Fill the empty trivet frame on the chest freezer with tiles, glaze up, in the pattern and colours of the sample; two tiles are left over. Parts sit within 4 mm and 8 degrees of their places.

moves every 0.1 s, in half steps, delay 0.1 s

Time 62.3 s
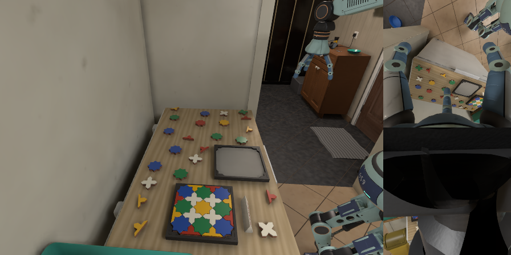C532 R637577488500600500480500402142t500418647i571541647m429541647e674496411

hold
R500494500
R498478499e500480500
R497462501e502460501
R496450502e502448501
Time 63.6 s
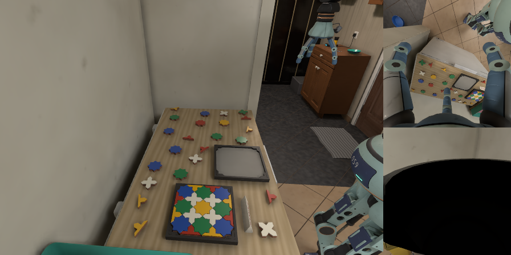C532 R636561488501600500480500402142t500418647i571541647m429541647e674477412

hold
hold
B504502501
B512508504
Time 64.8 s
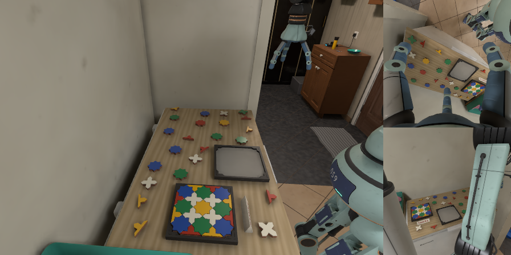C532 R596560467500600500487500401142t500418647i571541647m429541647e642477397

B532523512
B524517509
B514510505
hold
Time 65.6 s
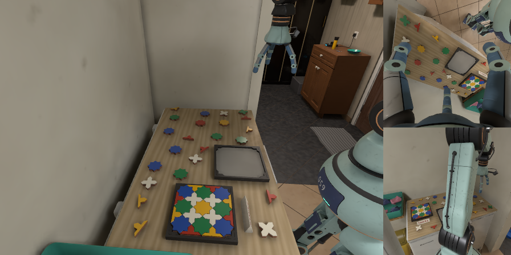C532 R580560458500600500491500400142t500418647i571541647m429541647e625477387

hold
hold
R500516504500512500500t500502500i498499500m502499500
R496536507500524500500t500512500i490494500m510494500
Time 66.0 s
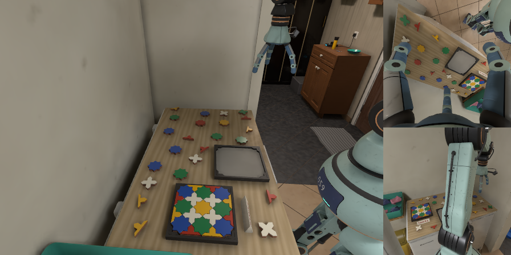C532 R579560458500600500490500401142t500418647i571541647m429541647e625477387

R490560513500528500500i490494500m510494500
R487580518500528500500t500510499i491495499m509495499
R488592521500528500500t500507499i491495499m509495499
R488596521502528501500t500505500i490495500m510495500
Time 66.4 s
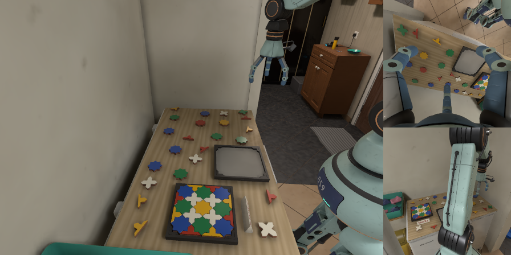C532 R577575461501600499469499405120t500432646i559534647m441534647e621479392

R486598520502528501500t500505500i489494500m511494500
R486596520502526501500t500506500i489494500m511494500
R488596521502528501500t500508500i490494500m510494500
R488596521502528501500t500509500i490494500m510494500
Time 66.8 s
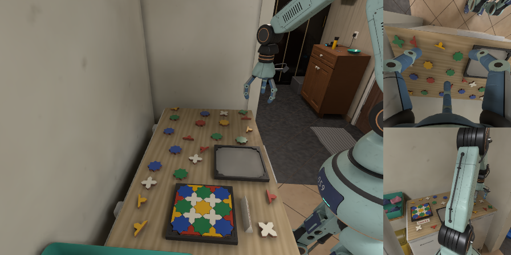C532 R574596465500600500450500413095t500439646i546527647m454527647e613484403

R488596521500528500500t500509500i490494500m510494500
R486598520500528500500t500509500i490494500m510494500
R486596520502526501500t500508500i490494500m510494500
R489594519502526501500t500512500i490494500m510494500
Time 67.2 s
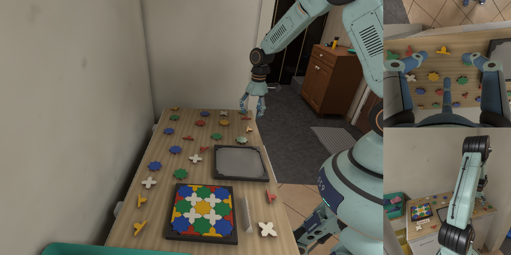C532 R571618470501600499433500426069t500451646i534520647m466520647e605493416

R492578514502520501500t500512500i496497500m504497500
R495558509502514501500t500512500i496498500m504498500
R498534503t500508500i499500500m501500500
R500518500t500507498i487493496m513493496
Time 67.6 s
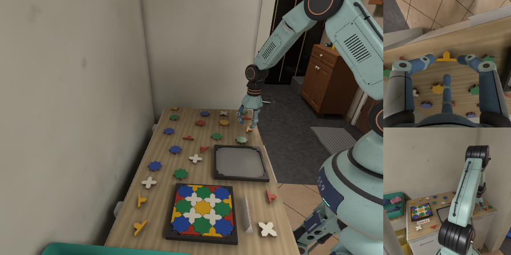C532 R570633473500600500423500436049t500465647i527516647m473515647e599503425

Rt500504500i499499500m501499500
Rt500508498i491494497m509494497
Rt500517494i483490491m517490491
Rt500499501i504502501m496503501
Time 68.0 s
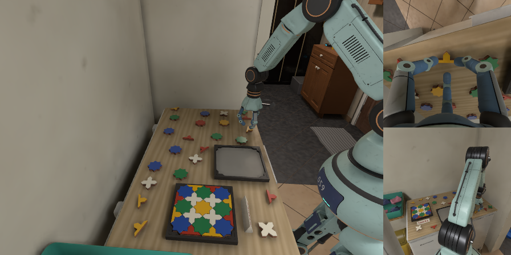C532 R570635473500600500423500436030t500474645i519511644m481511644e598505426

Ri510506504m490506504
hold
Rt500497501
hold
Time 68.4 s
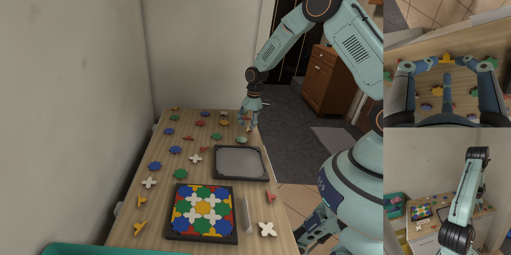C532 R570635473500600500423500436040t500471646i524514646m476514646e598504426

hold
R499514502t500505500i496498500m504498500
R500526504
R500530504t500505500i496498500m504497500
R499524502t500505500i496497500m504497500
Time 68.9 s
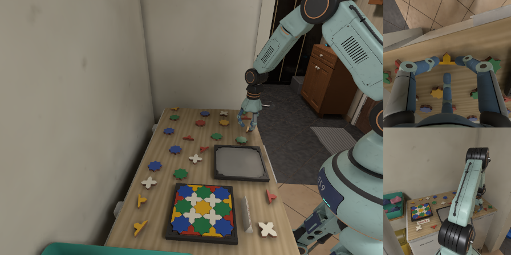C532 R570637473500600500423500436035t500475647i522513647m478513647e597506427

R500514500t500505500i496497500m504497500
Rt500505500i496497500m504498500
Rt500505500i495498500m505498500
Rt500505500i495498500m505498500
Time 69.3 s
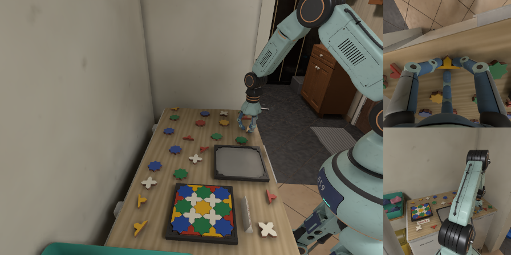C532 R570641473500600500423500436024t500481647i518510647m482510647e596508429

Rt500505500i495498500m505497500
Rt500499500i500499500m505497500
Rm505497500
Rt500503499i497497498m501499499
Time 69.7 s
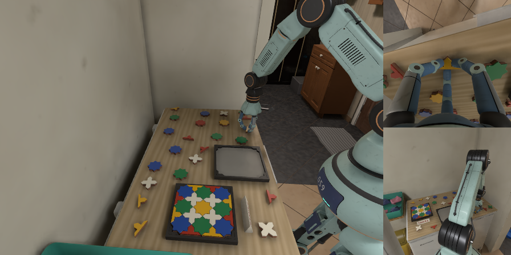C532 R570641473500600500423500436016t500484647i515510648m487507647e596508429

Rt500508497i492496496m504498497
Rm504498497
Rt500506498i492495497m505497497
Ri493495497
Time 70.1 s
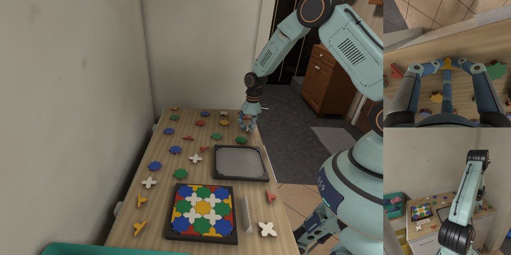C532 R570641473500600500423500436015t500485647i514509647m488507646e596508429

R500496500
R500482500
R499468495
R484460472499496502500
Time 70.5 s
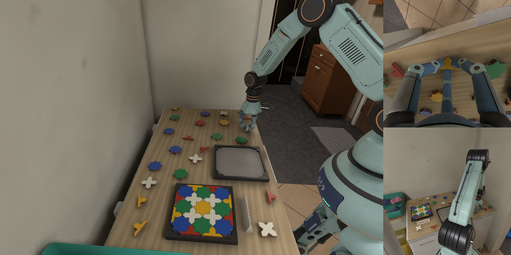C532 R570639473500600500423500436014t500485647i514509647m489507646e597507428

R466458451499492502500
R452472431498492499500
R446488418498492499500
R442498413500492500500
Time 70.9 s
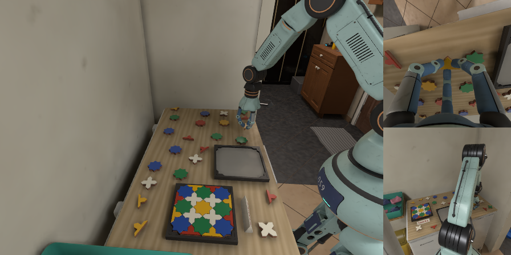C532 R563631464500600500426500433014t500485647i514509647m489507646e596501420

R442500413500492500500i494494497
R442500413499490502500
R443500411499490502500
R443500414500492500500
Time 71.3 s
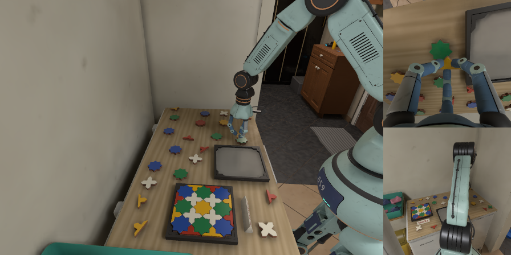C532 R550631445500600500431500428014t500485647i514509647m489507646e589499410

R443500414498492499500
R443500414497492501500
R442500416499492502500
R442500416499492502500
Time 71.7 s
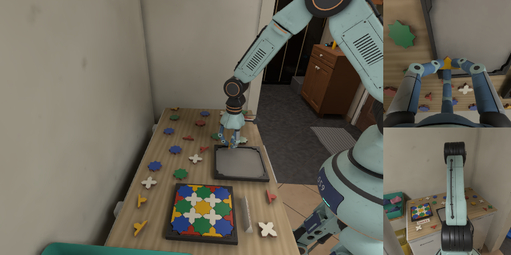C532 R538631426500600500435500424014t500485647i514509647m489507646e583499400

R445502415499492502500
R455504430499494502500
R468504452499496502500
R483506477
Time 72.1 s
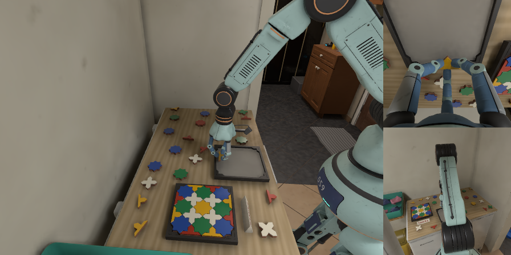C532 R526631409499600501440500420014t500485647i514509647m489507646e578501391

R495510493
hold
hold
hold
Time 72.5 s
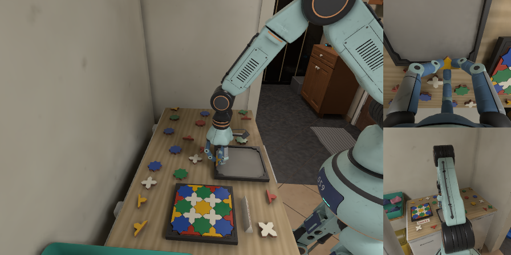C532 R524633406499600500440499420014t500485647i514509647m489507646e576503390

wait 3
Rm504498498
hold
hold
R500502500499498497500
R502504501500496493500
R503506502
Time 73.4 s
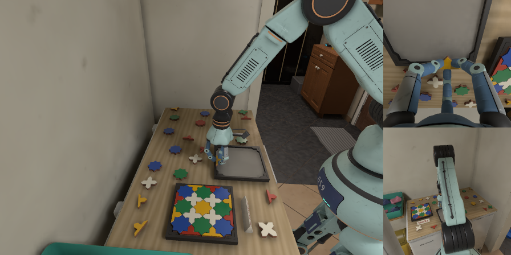C532 R524633406499600500441500419014t500485647i514509647m489507646e576503390

R501508503
R502508501
R500508500
R500508500
